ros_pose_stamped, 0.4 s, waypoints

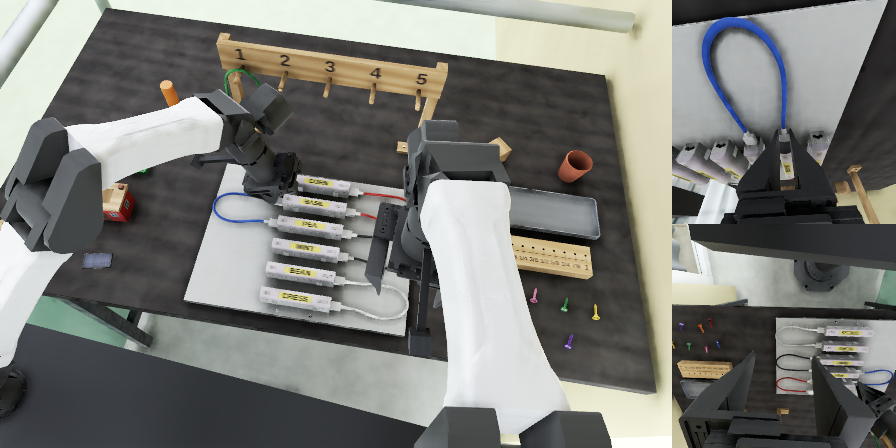R 308 -247 198, 3 -3 -100, 0 100 -3, 75. L 504 27 22, 4 -41 -91, 100 7 1, 14. Camera 99 -177 781, 45 8 -89, 23 -97 3
right_pose: {position: {x: 0.3083, y: -0.2468, z: 0.1980}, orientation: {x: -0.001, y: 1.000, z: -0.015, w: 0.016}}
right_gripper: {position: 0.0750}
left_pose: {position: {x: 0.5039, y: 0.0268, z: 0.0215}, orientation: {x: 0.666, y: 0.715, z: -0.143, w: 0.158}}
left_gripper: {position: 0.0137}

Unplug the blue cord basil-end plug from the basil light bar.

right_pose: {position: {x: 0.3081, y: -0.2465, z: 0.1981}, orientation: {x: -0.001, y: 1.000, z: -0.015, w: 0.016}}
left_pose: {position: {x: 0.5000, y: 0.0521, z: 0.0239}, orientation: {x: 0.642, y: 0.746, z: -0.120, w: 0.128}}
left_gripper: {position: 0.0038}
